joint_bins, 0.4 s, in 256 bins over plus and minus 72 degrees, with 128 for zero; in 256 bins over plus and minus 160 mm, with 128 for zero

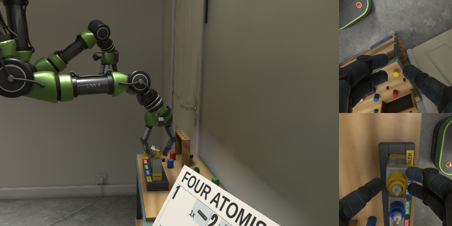R joints -15 11 83 -9 -54 -167, 590 -100 957, 1 -1 -100, -100 -7 -1, 27, tips 0 -23 145, 12 21 146, -12 22 147. L joints 11 -3 132 -27 -96 -147, 424 341 1141, 0 0 -100, 58 82 0, 17, tips 0 18 145, 12 -17 147, -12 -16 146. Torso joints 815. Base. Camera 466 -1089 1251, 16 97 -16, 99 -15 3

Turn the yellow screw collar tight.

128 128 128 128 128 128 42 128 131 128 128 126 128 128 125 128 128 128 128 128 128 128 35 128 128 128 128 128 128 128 128 128 128 128 128 128
